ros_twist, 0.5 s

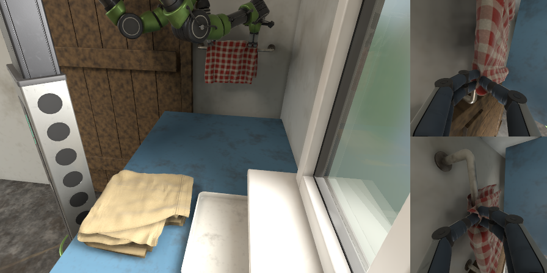R 804 -100 414, 39 34 -85, -64 -57 -52, 0, tips 0 -7 143, 12 7 145, -12 6 146. L 668 51 414, 56 25 -79, -57 -59 -58, 0, tips 0 9 143, 12 -7 146, -12 -7 146. Base. Camera -217 -929 597, 58 66 -48, 76 -65 2

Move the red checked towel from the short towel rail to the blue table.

right_twist: {linear: {x: -0.067, y: -0.051, z: 0.025}, angular: {x: 0.10, y: -0.13, z: -0.02}}
right_gripper: {position: 0.000}
right_thumb: {thumb_x: 0.000, thumb_y: 0.000, thumb_z: 0.000}
right_index: {index_x: 0.000, index_y: 0.000, index_z: 0.000}
right_middle: {middle_x: 0.000, middle_y: 0.000, middle_z: 0.000}
left_twist: {linear: {x: -0.066, y: -0.043, z: 0.025}, angular: {x: 0.19, y: -0.22, z: 0.01}}
left_gripper: {position: 0.000}
left_thumb: {thumb_x: 0.000, thumb_y: 0.000, thumb_z: 0.000}
left_index: {index_x: 0.000, index_y: 0.000, index_z: 0.000}
left_middle: {middle_x: 0.000, middle_y: 0.000, middle_z: 0.000}
cmd_vel: {linear: {x: 0.000, y: 0.000}, angular: {z: 0.000}}
